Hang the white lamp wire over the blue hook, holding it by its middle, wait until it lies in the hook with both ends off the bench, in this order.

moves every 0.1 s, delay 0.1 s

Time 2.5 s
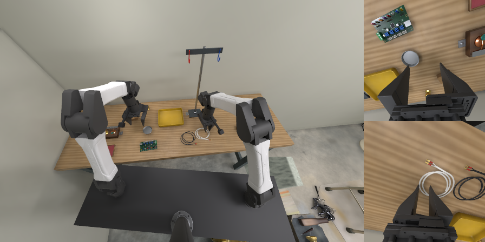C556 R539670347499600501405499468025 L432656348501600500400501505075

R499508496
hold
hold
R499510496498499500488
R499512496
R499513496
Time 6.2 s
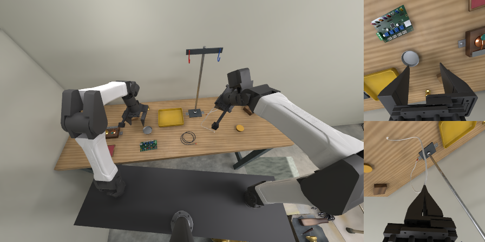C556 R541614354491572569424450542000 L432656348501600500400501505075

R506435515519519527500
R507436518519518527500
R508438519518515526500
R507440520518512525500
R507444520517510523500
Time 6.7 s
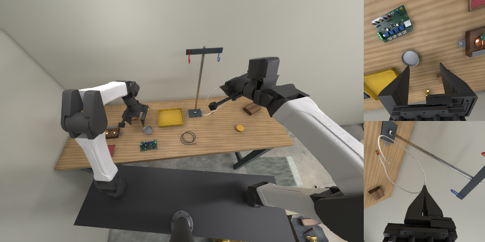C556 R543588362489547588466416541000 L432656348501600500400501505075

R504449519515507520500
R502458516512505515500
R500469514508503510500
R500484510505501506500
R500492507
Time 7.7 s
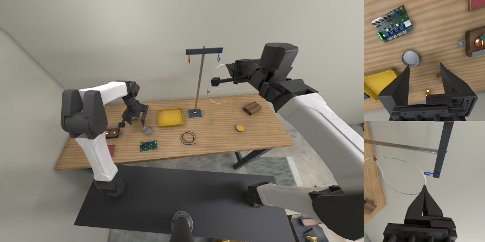C556 R545569370489527596496404526000 L432656348501600500400501505075

hold
hold
R500493514
R500488525
R500486531
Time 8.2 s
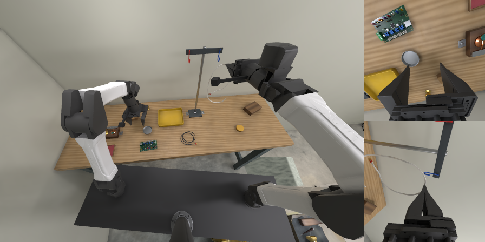C556 R544569371489527596496404526000 L432656348501600500400501505075

R500487529
R500492526500500500500
R499498525
R499507519
R499514512
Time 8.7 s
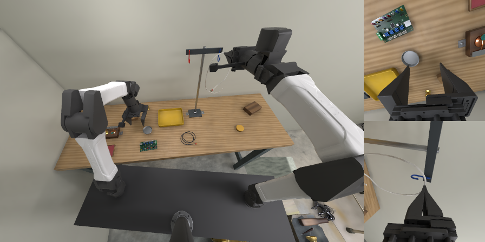C556 R544565383489525596497403525000 L432656348501600500400501505075

R500514506
R500516502
R501517500
R501513497
hold
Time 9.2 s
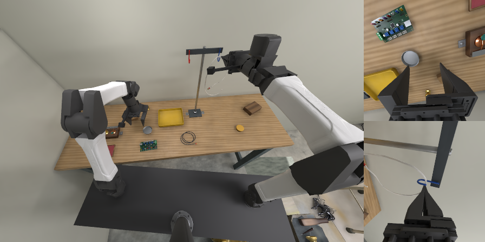C556 R543571386489527596497404526000 L432656348501600500400501505075

R501496496
hold
hold
hold
hold
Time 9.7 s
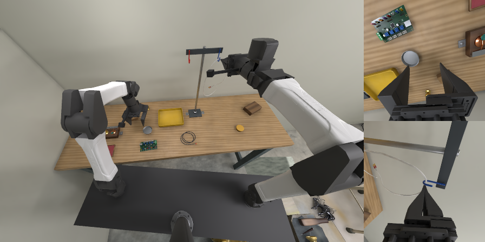C556 R543573386489527596497404527000 L432656348501600500400501505075

hold
hold
R501496497501499500540
R501496497501499500540
R501496497502500500538
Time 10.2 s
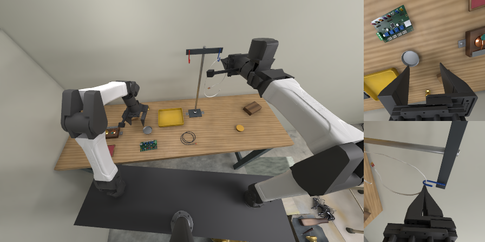C556 R543573386489527596497404527004 L432656348501600500400501505075

hold
R502496498501500500500
hold
hold
hold
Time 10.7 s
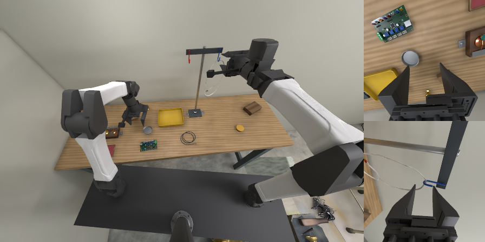C556 R543574386489527596497404527042 L432656348501600500400501505075

hold
hold
hold
hold
R502495491
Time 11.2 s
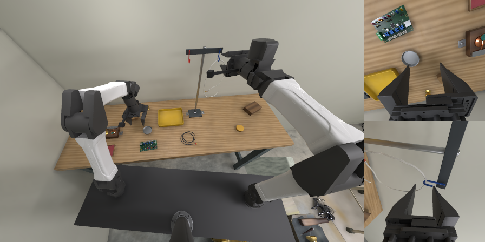C556 R543573386489527596497404527042 L432656348501600500400501505075

R503495483
R505497468
R506498456
R507498448
R505499446
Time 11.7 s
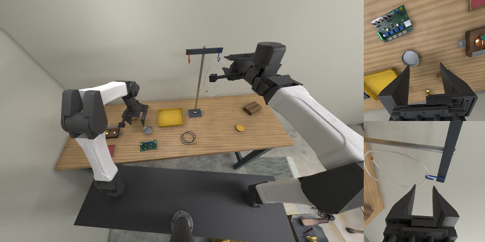C556 R545572377489526596497403526042 L432656348501600500400501505075

R503502453
R501504466
R501506481
hold
hold
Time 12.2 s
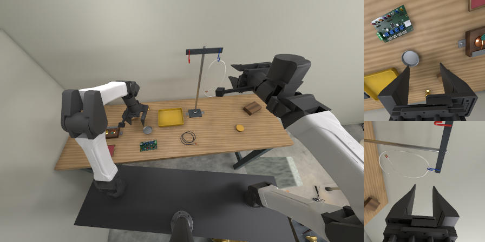C556 R547571359488524596497403524042 L432656348501600500400501505075

hold
hold
hold
hold
hold
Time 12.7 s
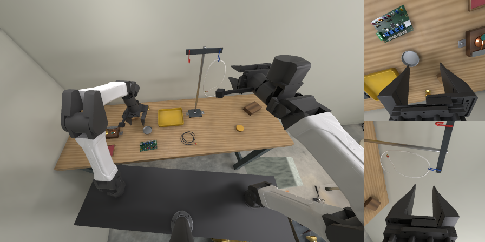C556 R547571359488525596497403525042 L432656348501600500400501505075

hold
hold
hold
hold
hold
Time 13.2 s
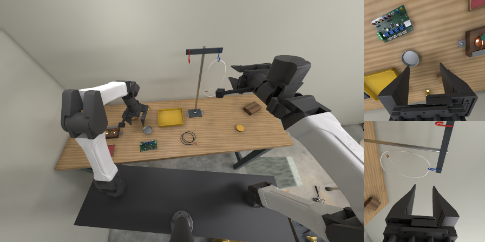C556 R547571359488525596497403525042 L432656348501600500400501505075

hold
hold
hold
hold
hold
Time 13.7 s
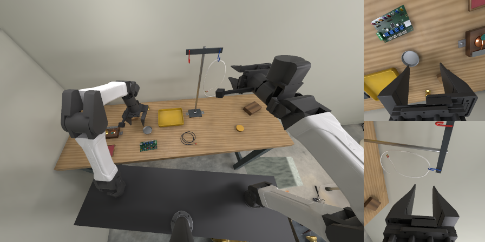C556 R547571359488525596497403525042 L432656348501600500400501505075

hold
hold
hold
hold
hold
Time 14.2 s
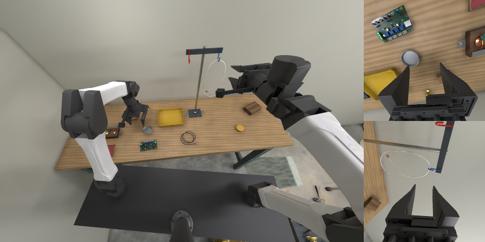C556 R547571359488525596497403525042 L432656348501600500400501505075

hold
hold
hold
hold
hold
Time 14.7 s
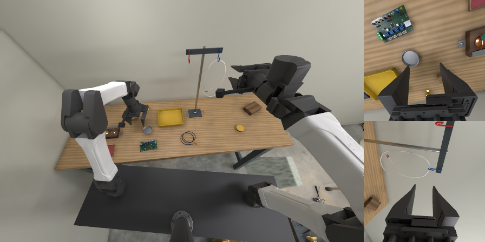C556 R547571359488525596497403525042 L432656348501600500400501505075

hold
hold
hold
hold
hold
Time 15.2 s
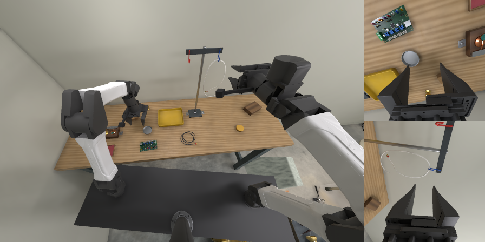C556 R547571359488525596497403525042 L432656348501600500400501505075

hold
hold
hold
hold
hold
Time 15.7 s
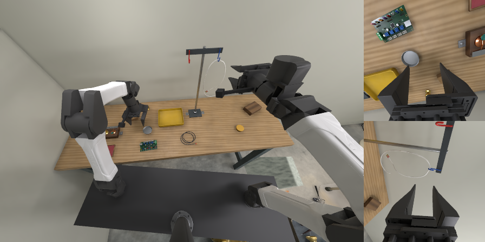C556 R547571359488525596497403525042 L432656348501600500400501505075

hold
hold
hold
hold
hold
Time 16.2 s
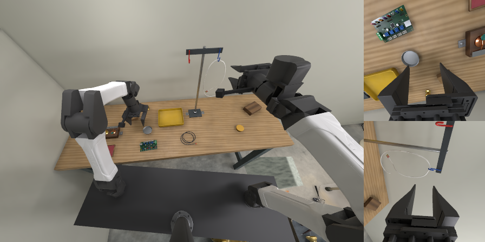C556 R547571359488525596497403525042 L432656348501600500400501505075

done
